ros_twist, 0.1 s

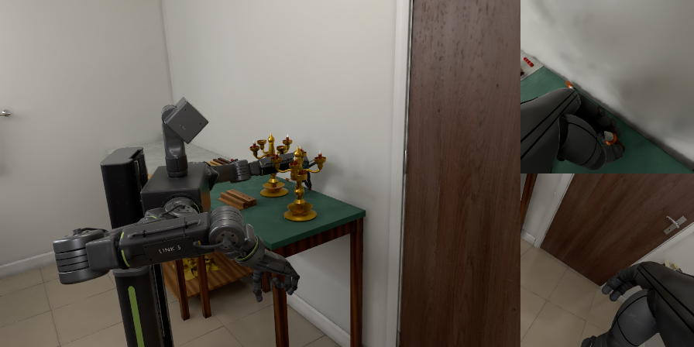R 304 -453 192, 0 0 -100, 94 34 0, 55, tips 13 5 105, 20 73 106, 5 73 105, -8 34 55, -17 33 50. L 556 670 39, 32 5 -95, 14 -99 0, 7, tips 12 -28 104, 21 -46 106, 5 -47 105, -8 -34 50, -18 -34 45. Base. Camera 269 -1224 695, 3 96 -29, 100 -5 -6

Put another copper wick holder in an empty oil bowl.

right_twist: {linear: {x: 0.000, y: 0.000, z: 0.000}, angular: {x: 0.00, y: 0.00, z: 0.00}}
right_gripper: {position: 0.055}
right_thumb: {thumb_x: 0.000, thumb_y: 0.000, thumb_z: 0.000}
right_index: {index_x: 0.000, index_y: 0.000, index_z: 0.000}
right_middle: {middle_x: 0.000, middle_y: 0.000, middle_z: 0.000}
right_ring: {ring_x: 0.000, ring_y: 0.000, ring_z: 0.000}
right_little: {little_x: 0.000, little_y: 0.000, little_z: 0.000}
left_twist: {linear: {x: -0.109, y: -0.060, z: 0.025}, angular: {x: 0.01, y: -0.21, z: 0.00}}
left_gripper: {position: 0.000}
left_thumb: {thumb_x: 0.000, thumb_y: 0.000, thumb_z: 0.000}
left_index: {index_x: 0.000, index_y: 0.000, index_z: 0.000}
left_middle: {middle_x: 0.000, middle_y: 0.000, middle_z: 0.000}
left_ring: {ring_x: 0.001, ring_y: -0.005, ring_z: -0.014}
left_little: {little_x: 0.000, little_y: 0.000, little_z: 0.000}
cmd_vel: {linear: {x: 0.000, y: 0.000}, angular: {z: 0.00}}
